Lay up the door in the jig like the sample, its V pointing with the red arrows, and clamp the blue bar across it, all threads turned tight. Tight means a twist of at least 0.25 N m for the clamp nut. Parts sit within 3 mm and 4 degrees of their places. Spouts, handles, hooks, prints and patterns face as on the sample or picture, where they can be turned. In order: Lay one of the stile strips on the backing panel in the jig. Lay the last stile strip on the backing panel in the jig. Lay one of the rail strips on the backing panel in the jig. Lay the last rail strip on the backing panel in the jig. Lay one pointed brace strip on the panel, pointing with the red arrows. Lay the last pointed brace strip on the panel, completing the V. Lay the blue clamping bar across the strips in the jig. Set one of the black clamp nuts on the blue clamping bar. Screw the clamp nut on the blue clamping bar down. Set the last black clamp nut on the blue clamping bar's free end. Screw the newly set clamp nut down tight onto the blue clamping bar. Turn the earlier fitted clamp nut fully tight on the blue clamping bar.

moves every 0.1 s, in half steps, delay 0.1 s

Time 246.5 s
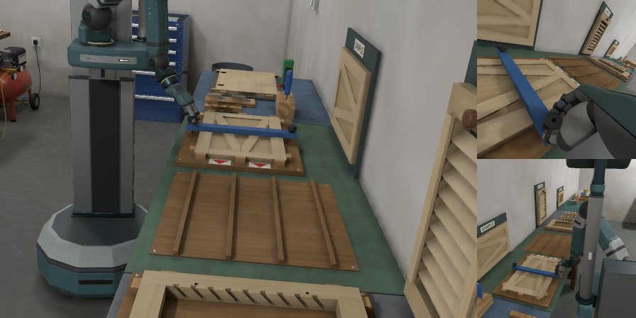C522 R473648703532593517549499413028t516525624i524568625m506568624e425514728

R498500499500500500500
hold
R498500499
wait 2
Rt503518495i499490497m500492498
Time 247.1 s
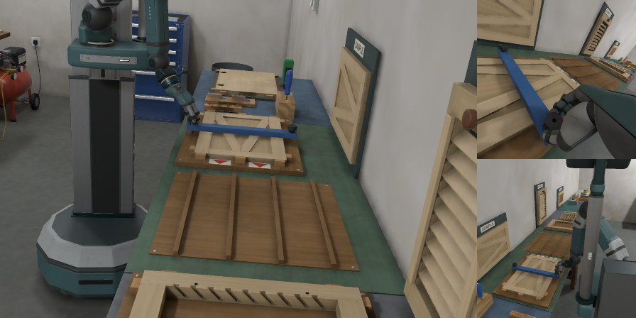C522 R473648703531593517550499413027t516525624i524568625m506568624e425514728

Rt500501500i500499500m500499500
Rt500498500i500502500m500502500
Rt500496500i499504500m500504500
Rt500491500i499509500m500509501
Ri499509500m500510501
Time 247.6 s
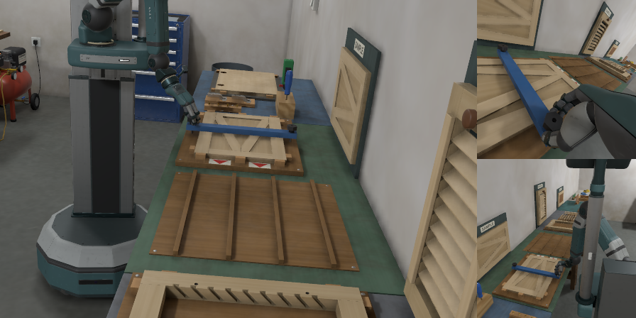C522 R473648703532593517550499413033t515522624i524571626m506571624e425514728

Rt500495500i500505500m500504501
Rt500499500i501500500
R497498497t500501500m500498500
R492498493497500501500i500499500
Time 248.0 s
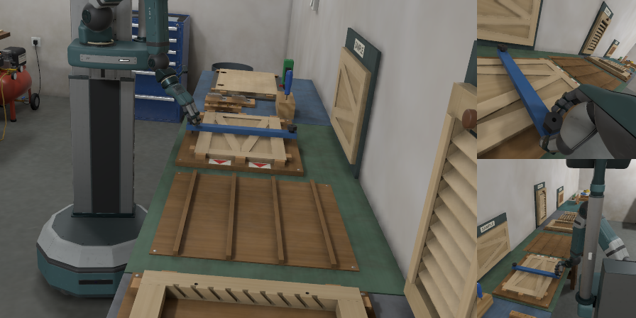C522 R473648703532593517549499413047t515516624i524578626m506578625e425514728

R491498494493494506500
R498500499489484511500
R504500501484476513500
R506498502484474513500
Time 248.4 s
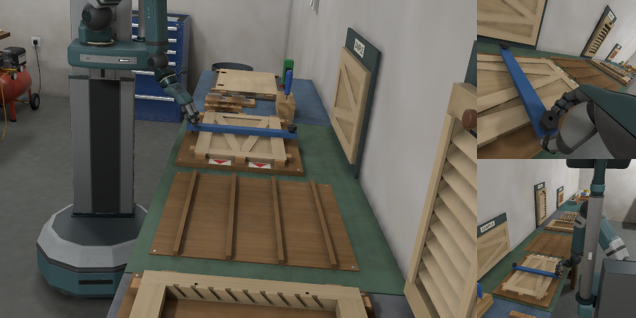C522 R471648702527595514554497416046t515516624i524577626m506577625e424513728

R505498504484472513500
R505498504481472514500
R505500504482472512500
R505500504482472512500
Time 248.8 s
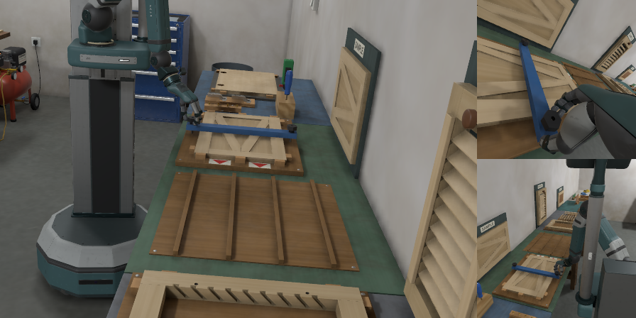C522 R472648703515599506571493430046t515516624i524577626m506577625e424513729

R505498504482472512500
R505498504482472512500
R504500506484472513500
R504502506484472513500
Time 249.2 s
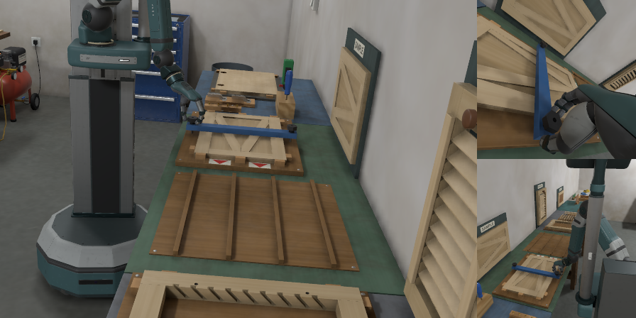C522 R473648703506600494585492448046t515516624i524577626m506577625e424512730

R504500506482472512500
R504500506482470512500
R504500506482472512500
R502500505485474511500
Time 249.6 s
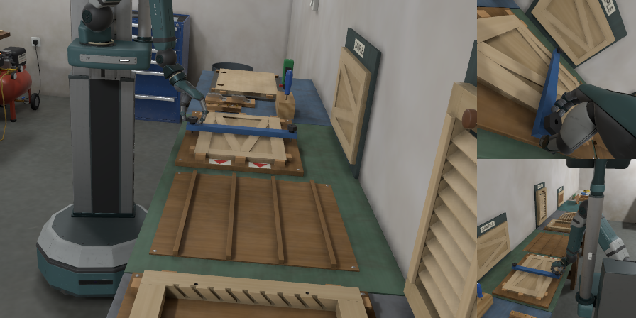C522 R473648704498598481595495468046t515516624i524577626m506577625e425512732

R501500503487480510500
R501500503491486505500
R502500501495492502500
hold
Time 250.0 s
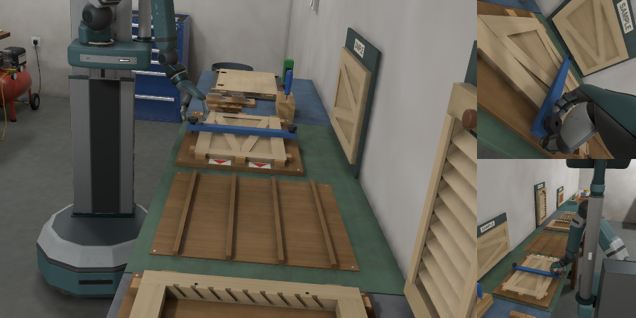C522 R474648704496596471599500484046t515516624i524577626m506577625e426512733

hold
Rt500505500i500494500m500494500
Rt500512500i500488500m500488500
Ri500487500m500488500
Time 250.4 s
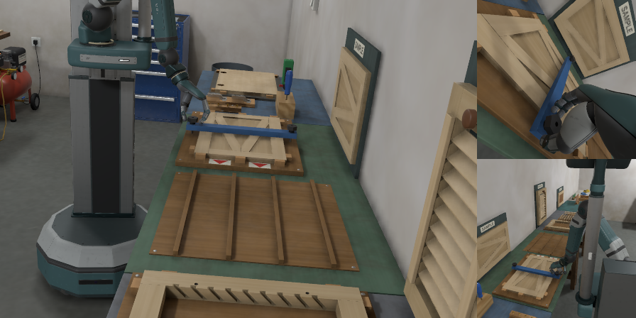C522 R474648704496595470599500485041t515519624i524574626m506574625e426512733

Rt500501500i500498500m500496500
Rt501508498i500498498m500499498
Rt502523493i499492496m500493495
Rt504535487i498485495m499486494
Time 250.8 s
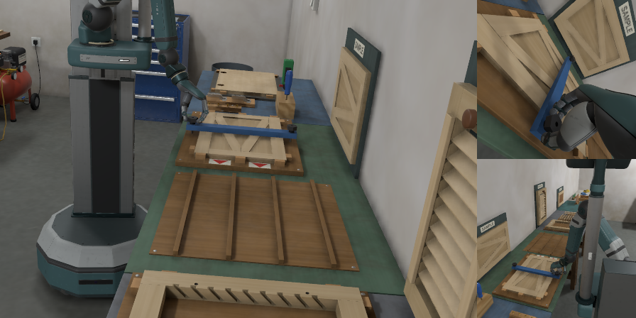C522 R474648704496595470599500485031t515522624i524568625m506568625e426512733

Rm499486494
Rt503535487i498483495m499484494
Rt503534487m500483494
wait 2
R502500501
hold
R501500498507508499500
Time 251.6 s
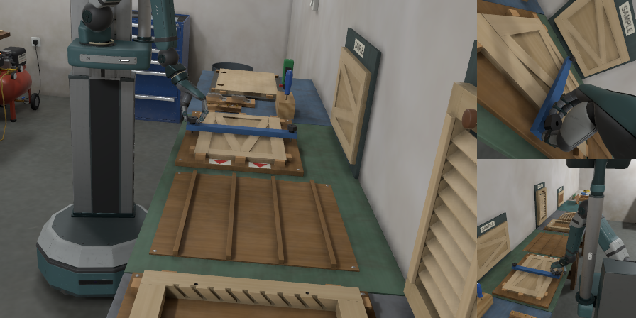C522 R473648704495595470599500485027t516524624i524567625m507567625e426512733

R501500496514518497500
R500498494517524496500
R499498493517526494500
R499500493517526494500
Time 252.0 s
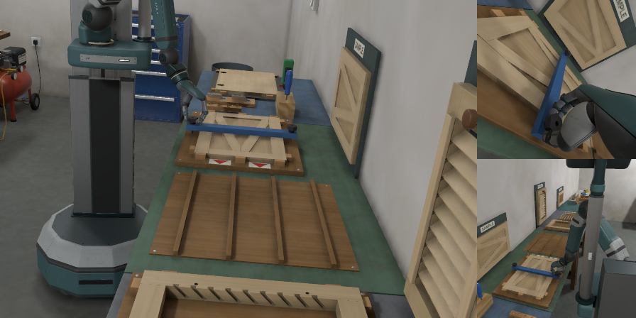C522 R474648704494598480596500472027t513524624i525566625m507567624e425512732

R497500490517526494500
R496498490518528492500t508536486
R496498490516528492500
R494500489513522494500t512535486
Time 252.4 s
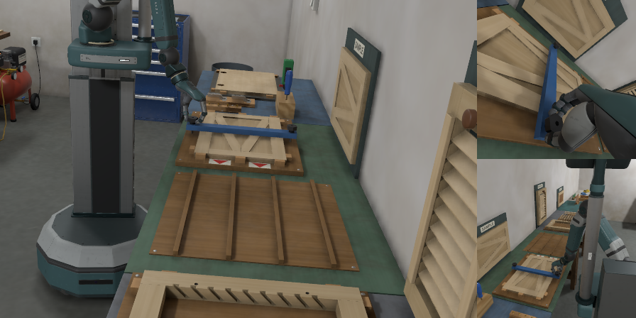C522 R474648704497600494589500454027t509525623i525565624m508568624e424512732

R494500489508516497500
R494500489506512496500
R495500491506512496500t512535486
R495500491508512497500
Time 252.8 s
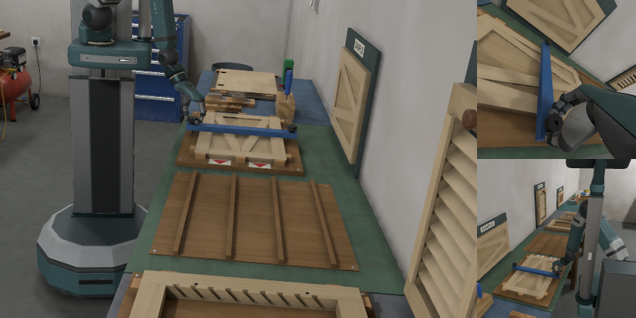C522 R474648704500600499584499446027t510525624i526565625m508568624e424512731

R493500491508512497500t514536486m498482493
R493500491506512496500
R493500491506512496500
R493500491506512496500
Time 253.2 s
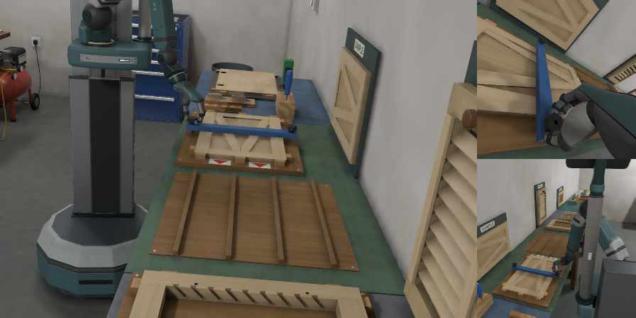C522 R474648704503600503580500440027t512525624i526565625m508568624e424512731

R493500491506512496500t514536485i495484494
R493500491506512496500
R492500493506512496500
R492500493506512496500
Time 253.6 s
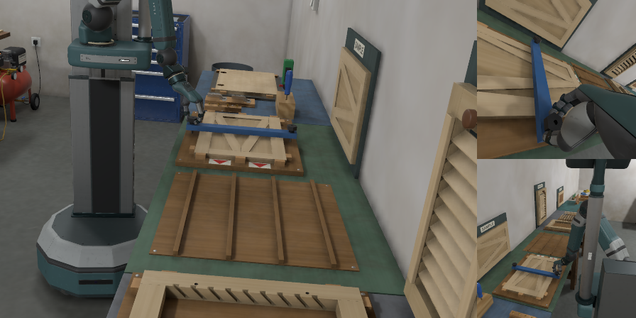C522 R474648703506600506576500435027t514524624i524566625m507568624e424512730

R490500492506512496500
R490500492506512496500
R490500492507512494500
R490500492507514494500
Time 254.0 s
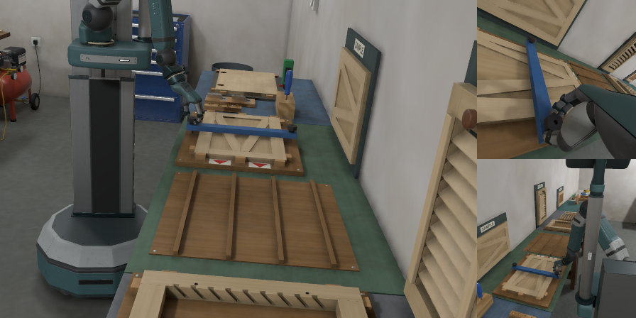C522 R474648704509599509572500431027t514525624i524566625m507568624e424512730

R490500492506512496500
R489500491506512496500
R489500491505512493500
R489500491505512493500t513536485
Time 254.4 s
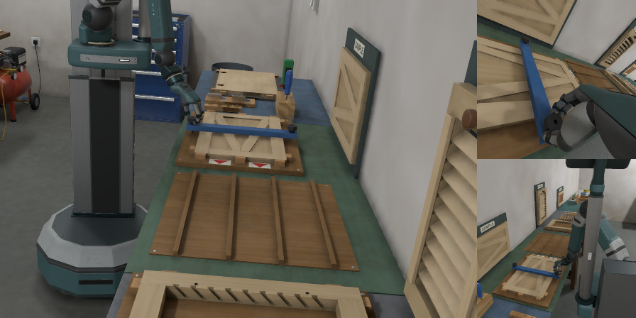C522 R473648703513598512568500426027t514525624i524566625m507568624e424512730

R489500491506512496500
R489500491506512496500
R488500493507514494500
R498500499499498502500
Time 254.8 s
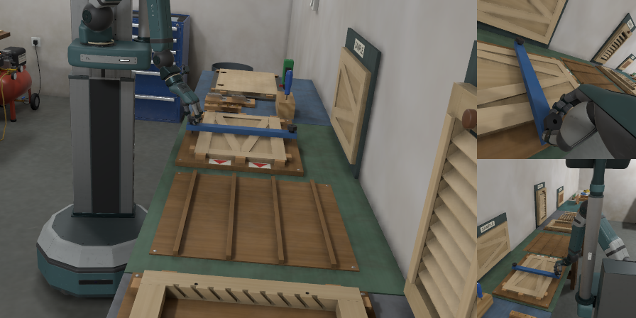C522 R473648703518598513563499422027t516525624i524566625m507568624e424512729

hold
hold
hold
R497500497
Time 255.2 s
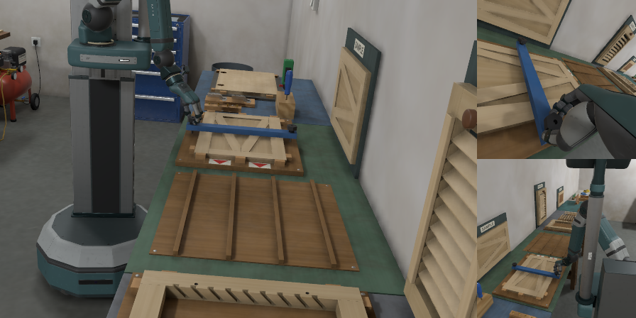C522 R473648703516598513565499424027t516525624i523566625m507568624e424512729

Rt507523493i498490497m499490497
Rt501504500i500498500m500498500
Rt500498500i500502500m500501500
Rt500497500i500504500m500503500
Rt501492499i499508499m500508500
Rt500492500i500510500m500511501
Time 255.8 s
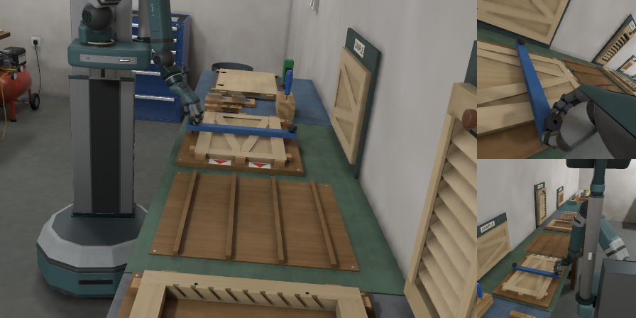C522 R473648703516598513565499424032t516522624i524569625m507570624e424512729

Rt500495500i500507500m500507501
Rt499499500i500503500m500501500
R498498499498498499500t499501500m500498500
R500498500497496501500i500499500
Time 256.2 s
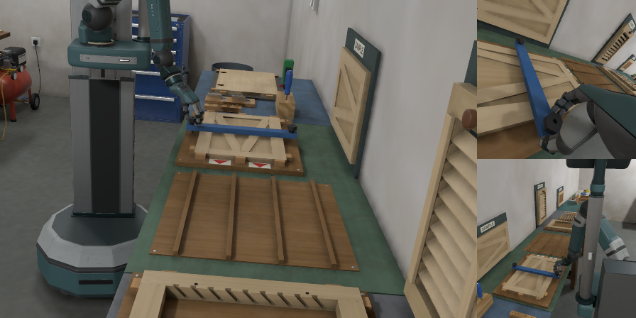C522 R473648703516598513565500424048t516515624i524578625m507579625e424512729

R500500500494490504500
R501500503489482506500t500501500
R501500503485476509500
R501498503483472510500
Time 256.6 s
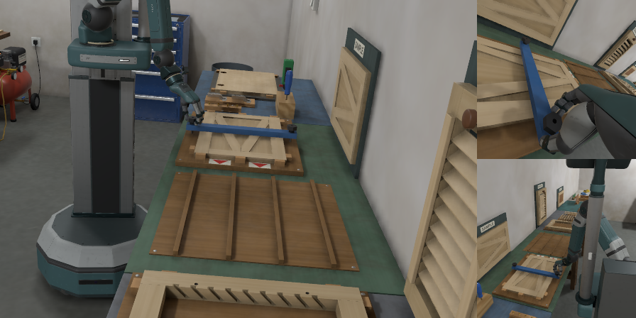C522 R473648703513599509570498429045t515516624i524577625m507577625e424512730

R503498503481472510500
R503500503481472510500
R501500503480472511500
R500500504482472512500
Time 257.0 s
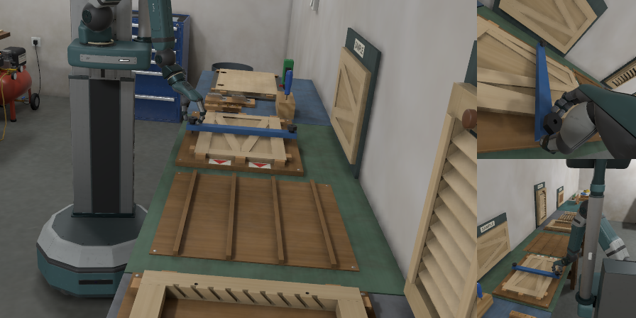C522 R473648703504600497584495446045t515517624i524577625m507577625e424512731

R500498504482472512500
R500498504481472510500
R500500504481472510500
R501502503481474510500
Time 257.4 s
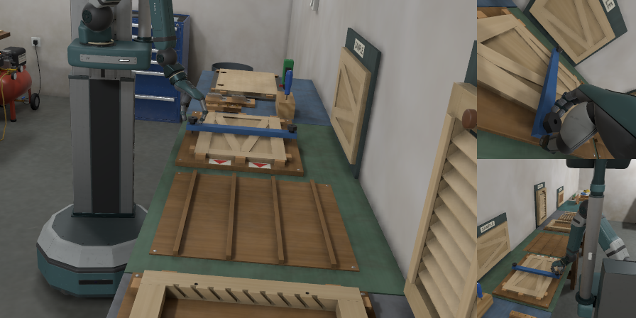C522 R473647703498599483594496466045t515517624i524577625m507577625e425512732

R501500503484478508500
R501500503489484506500
R499500502494490504500
hold
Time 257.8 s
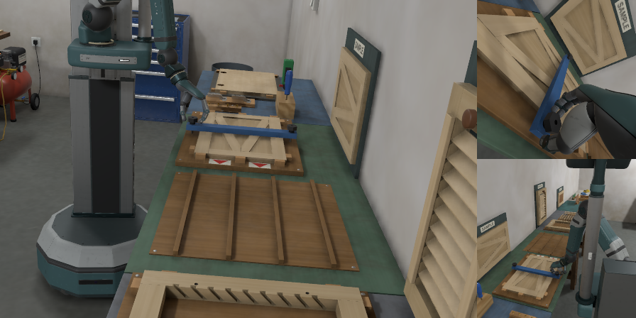C522 R473647703496596471598499483045t515517624i524577625m507577625e425512733

hold
Rt500503500i500497500m500497500
Rt500511500i500488500m500489500
Rt500511500m500488500
